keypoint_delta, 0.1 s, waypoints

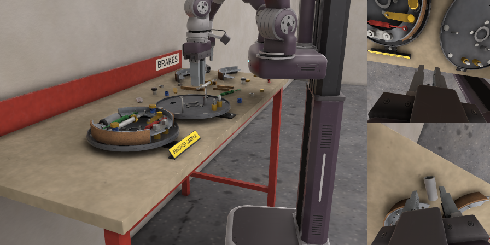R 117 340 2096, -1 100 0, 98 1 17, 49. L 38 257 1156, -1 100 -1, 48 1 88, 24. Base. Camera 1269, -1 32 95, 100 2 0

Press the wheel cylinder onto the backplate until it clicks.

R501504499500499500500499501 L500500500499500501499500502 B500500500
